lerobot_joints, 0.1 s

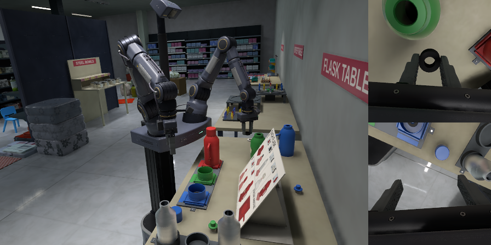R joints 17 13 -4 104 -21 58 -66, 393 -385 308, 0 0 -100, 82 -58 0, 90. L joints -17 34 -23 118 -15 30 -20, 396 220 183, 0 0 -100, -50 -86 0, 33. Torso joints 583. Base. Camera 1062 -987 690, -67 68 -30, 73 68 -6
{"right_j1.pos": 17.2, "right_j2.pos": 12.5, "right_j3.pos": -4.0, "right_j4.pos": 103.7, "right_j5.pos": -21.1, "right_j6.pos": 57.9, "right_j7.pos": -65.7, "right_grip.pos": 82, "left_j1.pos": -16.6, "left_j2.pos": 33.8, "left_j3.pos": -23.0, "left_j4.pos": 118.0, "left_j5.pos": -15.3, "left_j6.pos": 30.3, "left_j7.pos": -19.7, "left_grip.pos": 30, "t1.pos": 583.0, "forward.pos": 0.0, "left.pos": 0.0, "turn_left.pos": 0.0}

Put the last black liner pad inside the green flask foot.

{"right_j1.pos": 17.3, "right_j2.pos": 12.6, "right_j3.pos": -4.0, "right_j4.pos": 103.8, "right_j5.pos": -21.0, "right_j6.pos": 57.8, "right_j7.pos": -65.7, "right_grip.pos": 82, "left_j1.pos": -25.4, "left_j2.pos": 37.9, "left_j3.pos": -23.6, "left_j4.pos": 119.5, "left_j5.pos": -12.8, "left_j6.pos": 27.9, "left_j7.pos": -12.7, "left_grip.pos": 28, "t1.pos": 583.7, "forward.pos": 0.0, "left.pos": 0.0, "turn_left.pos": 0.0}
